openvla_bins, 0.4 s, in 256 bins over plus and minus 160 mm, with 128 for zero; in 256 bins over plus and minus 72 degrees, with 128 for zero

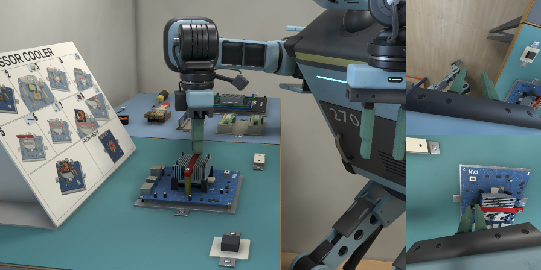R -11 24 905, 0 96 27, 12 26 -96, 8. L 260 21 650, 0 96 28, -99 -5 15, 34. Base. Camera 348, 1 -96 -28

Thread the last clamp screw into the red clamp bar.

128 128 128 128 215 152 0 128 128 128 128 128 128 79 128 128 128
